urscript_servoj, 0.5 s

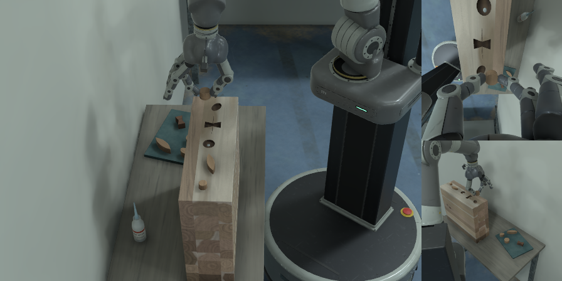R joints 21 7 -4 107 -23 75 10, 486 -205 387, 3 -5 -100, 58 -81 6, 23, tips 0 -24 175, 30 95 176, 0 22 177, -30 95 176. Torso joints 719. Base. Camera 1491 729 1444, -55 -50 -67, -65 76 -4
servoj([0.3641, 0.1145, -0.0657, 1.8670, -0.4019, 1.3120, 0.1672])
rq_move(217)
set_thumb([0.000, -0.024, 0.175])
set_index([0.030, 0.095, 0.176])
set_middle([0.000, 0.022, 0.177])
set_ring([-0.030, 0.095, 0.176])
set_torso([0.719])
set_base([0.000, 0.000, 0.0000])

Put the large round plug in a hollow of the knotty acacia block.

servoj([0.2273, 0.2516, 0.0118, 1.7336, -0.4153, 1.3112, 0.3734])
rq_move(242)
set_thumb([0.000, -0.010, 0.170])
set_middle([0.000, 0.001, 0.169])
set_base([0.000, 0.000, -0.0003])
